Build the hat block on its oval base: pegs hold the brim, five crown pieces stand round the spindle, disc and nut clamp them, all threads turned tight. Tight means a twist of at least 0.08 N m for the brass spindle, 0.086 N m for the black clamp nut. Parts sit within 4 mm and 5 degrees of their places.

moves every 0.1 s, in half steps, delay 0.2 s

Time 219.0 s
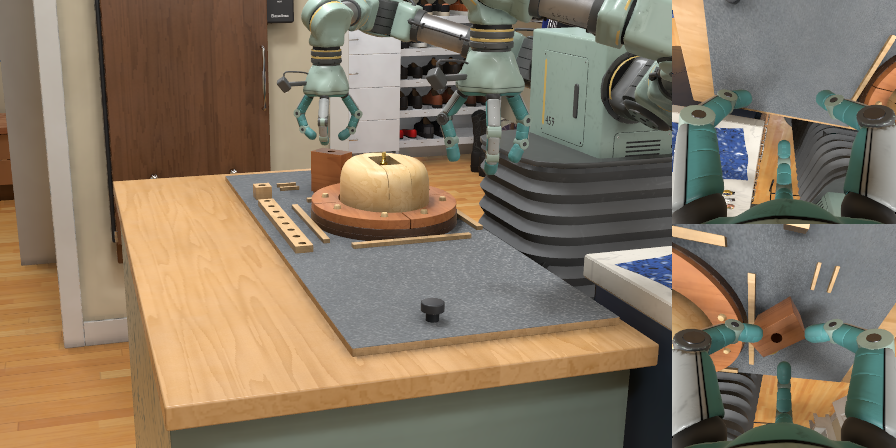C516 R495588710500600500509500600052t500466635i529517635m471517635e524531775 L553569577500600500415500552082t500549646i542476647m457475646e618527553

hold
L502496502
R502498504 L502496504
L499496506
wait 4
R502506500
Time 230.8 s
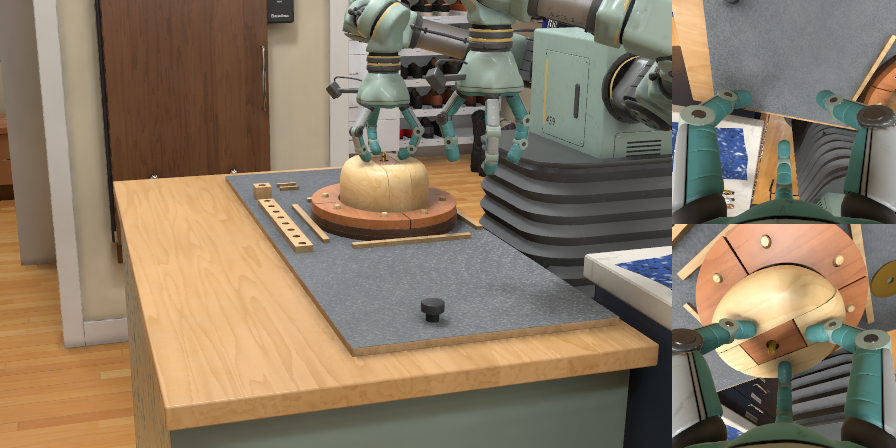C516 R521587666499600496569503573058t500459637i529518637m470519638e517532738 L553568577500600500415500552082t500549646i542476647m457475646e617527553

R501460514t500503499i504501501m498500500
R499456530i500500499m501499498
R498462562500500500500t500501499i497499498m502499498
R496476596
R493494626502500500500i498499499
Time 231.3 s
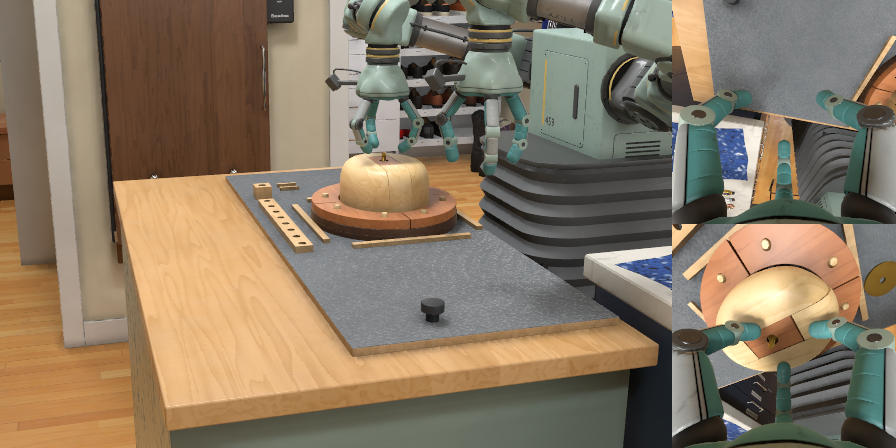C516 R520583667499600496569503573059t500464638i533519638m468518638e518530740 L553569577500600500415500552082t500549646i542476647m457475646e617527553

R494512642504500498500t500500501
R494536642t500501500
R495556632504500498500
R497578612
R496594594504500500500
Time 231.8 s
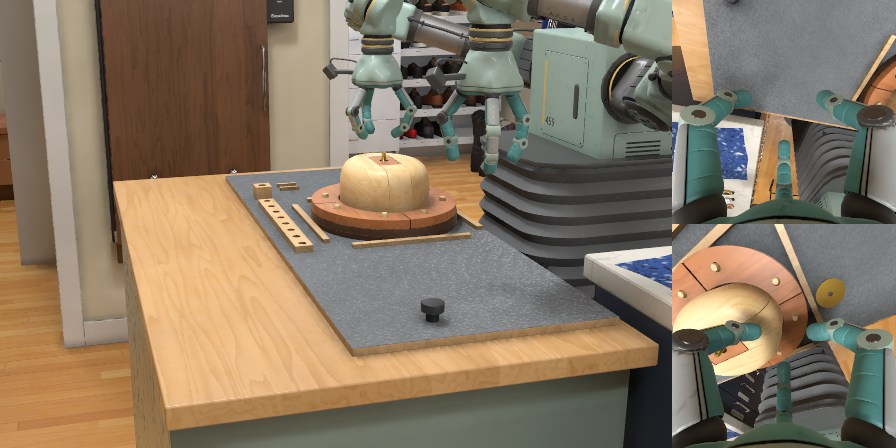C516 R519583693500600498569502573055t500465637i531518637m469518637e521531767 L553568578500600500415500552082t500549646i542476647m457475646e617527553

R499602568t500499500
R499602548
R501590526
R501572514
R501544506
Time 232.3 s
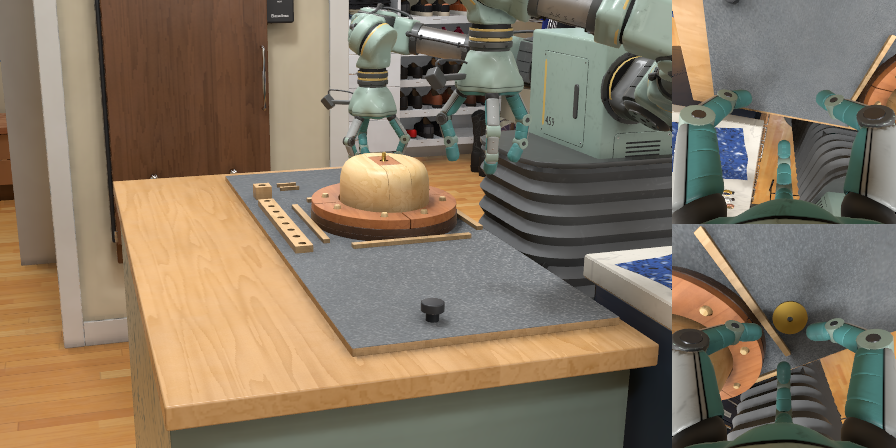C516 R518601709500600499569501573055t500464637i531518637m469518637e523541779 L553568578500600500415500552082t500549646i542476647m457475646e617527553

R502522502
hold
hold
R502498502
hold
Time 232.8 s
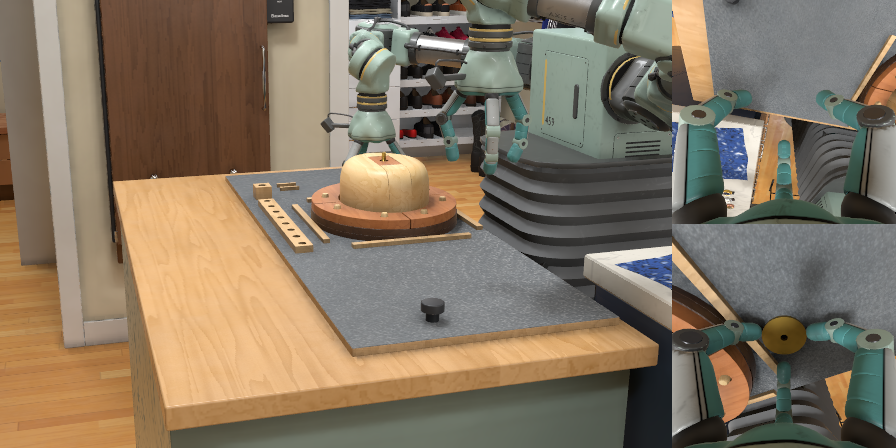C516 R518611710500600500569500573056t500464637i531518637m469518637e523548781 L553568577500600500415500552082t500549646i542476647m457475646e617527553

R502500502
R502504502
R502510502502500500500
R502510502
R500508502
R500506502
R502506502
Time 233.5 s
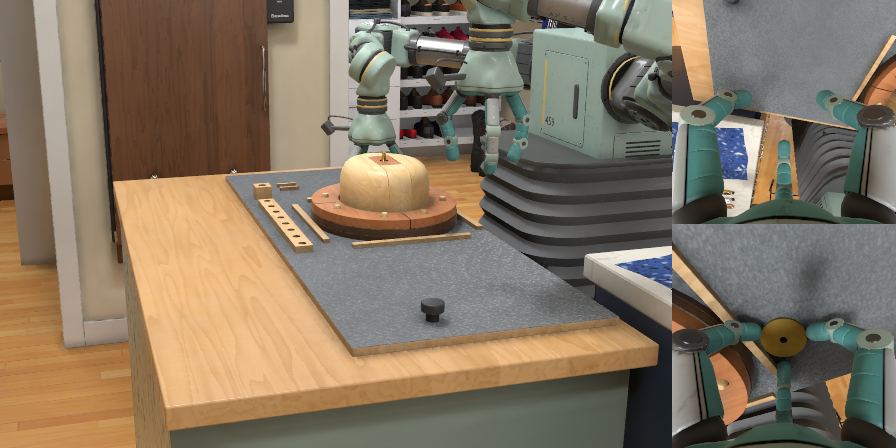C516 R518612711500600501569500573056t500464637i531518637m469518637e523548780 L553568577500600500415500552082t500549646i542476647m457475646e617527553

R502506502
R502504502
R502504500
R502504500
R502506500
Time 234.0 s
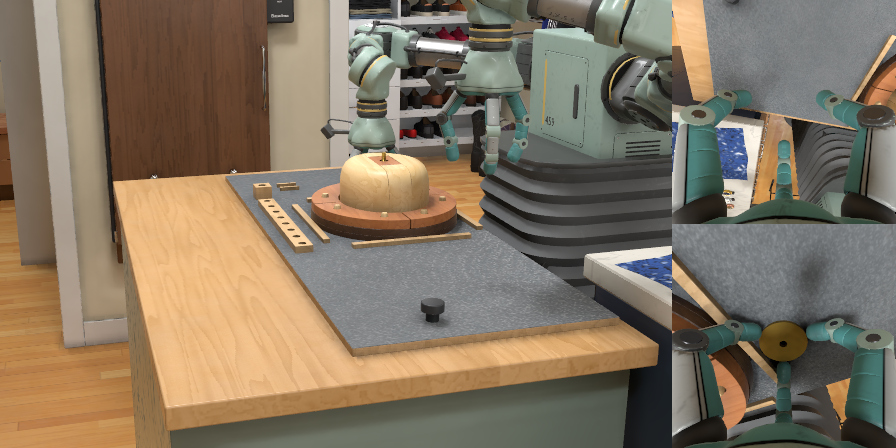C516 R517614711500600501569500573056t500464637i531518637m469518637e523549780 L553568577500600500415500552082t500549646i542476647m457475646e617527553

Rt500504497i496497496m504498496
Rt500505496
Ri496498497m504497497
R502498502i501501500m499500500
R502498502t500498503i498499499m502499499
